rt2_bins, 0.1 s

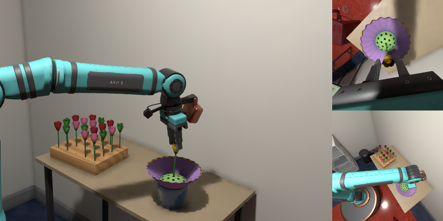R 527 -394 237, 13 -11 -99, 64 77 0, 39. Base. Camera -539 -761 735, 88 34 -32, 38 -93 6

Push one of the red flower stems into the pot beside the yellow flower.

0 132 143 130 128 128 126 165 128 128 128
